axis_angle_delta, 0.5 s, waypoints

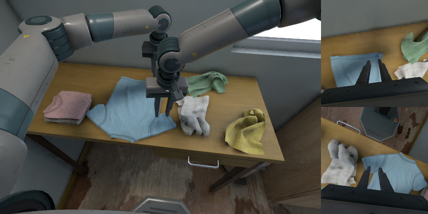R 478 46 914, -1 8 -100, -24 97 8, 30. L 687 86 906, -1 1 -100, 0 -100 -1, 29. Base. Head 7 53. Camera 131 10 1414, 60 7 -80, 12 -99 0

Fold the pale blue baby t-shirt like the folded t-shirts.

right position: 0.6 -2.2 -2.0; rotation: -0.26 -0.08 0.96 18.3
left position: -0.2 -0.6 -2.8; rotation: -0.51 -0.68 -0.53 0.2
base: 0.0 0.0 0.0
head: -0.1 -0.1
